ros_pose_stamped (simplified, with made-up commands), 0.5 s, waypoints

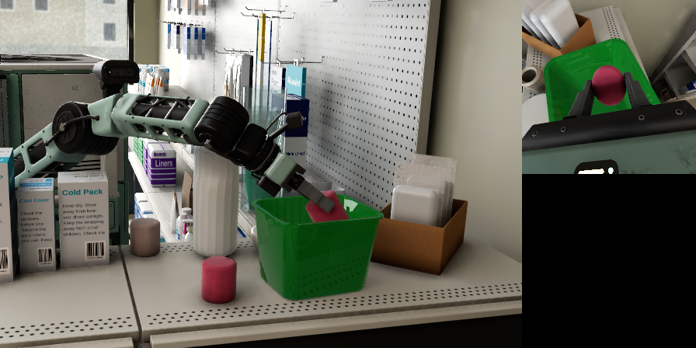R 865 356 163, 31 74 -60, 95 -31 11, 47. Camera 1791 -314 477, -84 49 -23, 50 87 4
pose: {position: {x: 0.8645, y: 0.3556, z: 0.1626}, orientation: {x: -0.708, y: -0.544, z: -0.391, w: 0.223}}
gripper: {position: 0.0473}

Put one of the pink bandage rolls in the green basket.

pose: {position: {x: 0.8579, y: 0.3649, z: 0.0944}, orientation: {x: -0.736, y: -0.557, z: -0.338, w: 0.187}}
gripper: {position: 0.0460}
